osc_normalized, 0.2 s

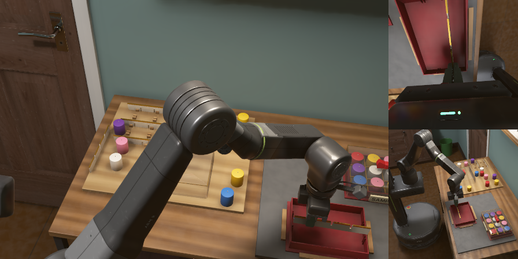R 399 -489 91, 0 1 -100, -100 1 0, 2. Base. Camera -354 -319 1066, 72 12 -68, 18 -98 1

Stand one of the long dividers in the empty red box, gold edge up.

[-0.006, -0.023, -0.022, 0.000, 0.000, 0.000, 0.99, 0.000, 0.000, 0.000]
